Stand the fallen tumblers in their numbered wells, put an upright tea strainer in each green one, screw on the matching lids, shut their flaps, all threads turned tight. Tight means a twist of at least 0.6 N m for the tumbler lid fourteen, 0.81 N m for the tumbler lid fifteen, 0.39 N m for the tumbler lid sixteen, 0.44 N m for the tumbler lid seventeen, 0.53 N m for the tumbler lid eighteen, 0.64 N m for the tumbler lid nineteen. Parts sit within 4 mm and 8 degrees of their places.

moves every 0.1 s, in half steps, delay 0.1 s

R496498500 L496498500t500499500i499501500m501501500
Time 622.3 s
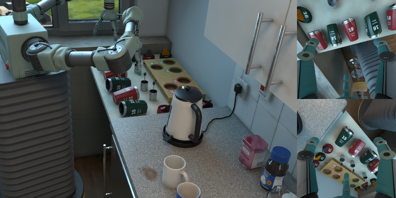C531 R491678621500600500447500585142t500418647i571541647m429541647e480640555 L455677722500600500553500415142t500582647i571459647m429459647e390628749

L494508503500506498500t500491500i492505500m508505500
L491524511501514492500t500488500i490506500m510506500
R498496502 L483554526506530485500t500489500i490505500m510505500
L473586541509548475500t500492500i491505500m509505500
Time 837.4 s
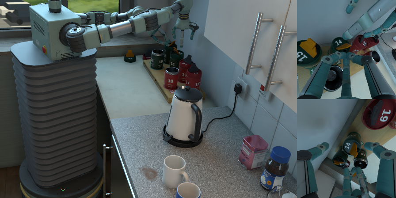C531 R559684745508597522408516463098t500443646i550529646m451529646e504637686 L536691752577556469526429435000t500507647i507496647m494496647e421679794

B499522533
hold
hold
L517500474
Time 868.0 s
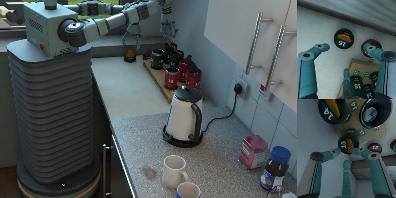C531 R547690768523597504422516561030t500476647i520512647m480512647e496637705 L487718786500600500546500589095t500556646i548472647m452472647e417664797

Rt500505500i495497500m505497500 L479528508
Rt500505500i495497500m505497500 L490530503
Rt500505500i495497500m505497500 L494522501
Rt500505500i495497500m505497500 L496512498
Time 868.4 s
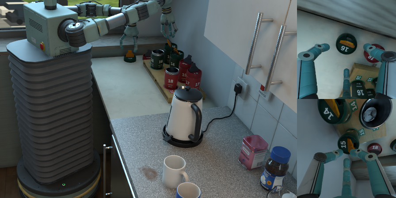C531 R547690768523597504422516561018t500483647i514509647m486508647e496637705 L485723787500600500546500589095t500556646i548472647m452472647e415668799

Rt500505500i495497500m505497500
Rt500505500i495497499m505497499
Rt500505500i495497499m505497499
Rt500505500i495497500m505497500
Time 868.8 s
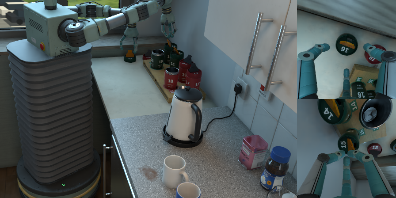C531 R547690768523597504422516561005t500489647i509505647m491505647e496637705 L485724787500600500546500589095t500556646i548472647m452472647e415668799

Rt500505500i496497500m504497500
Rt500505500i496497500m504498500
Rt500504498i494497497m506497497
Rt500505497i493496496m507496496 L498498500
Rt500505497i493496496
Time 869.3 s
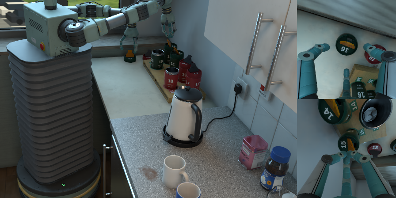C531 R547690768523597504422516561000t500492647i506503647m494504647e496637705 L485724787500600500546500589095t500556646i548472647m452472647e415668799

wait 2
L496510500
L496526502
L496550502
L496564500
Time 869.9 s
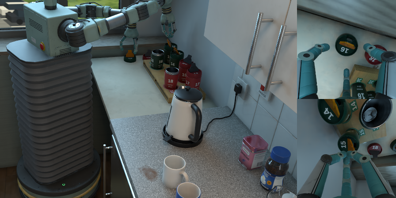C531 R547690768523597504422516561000t500492647i506503647m494503647e496637705 L485727787500600500546500589095t500556646i548472647m452472647e415671798

L496562498
Ri494496497 L496550500t500495501i497502500m503502500
L498534500t500494501m504502500
L496528500t500495500i497502500m504502500
